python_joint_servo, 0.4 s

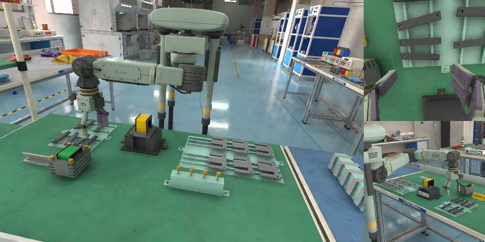R joints -20 99 85 102 80 93 10, 649 -263 65, 0 1 -100, -100 6 0, 104. Torso joints 612. Base. Camera 1325 186 466, -90 -14 -42, -18 98 6
arm.servo_j([-0.347, 1.730, 1.487, 1.786, 1.394, 1.625, 0.178])
arm.gripper.move(0.104)
torso.move(0.612)
base.move(0.000, 0.000, 0.000)

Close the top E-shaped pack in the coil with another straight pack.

arm.servo_j([-0.292, 1.704, 1.523, 1.728, 1.432, 1.593, 0.197])
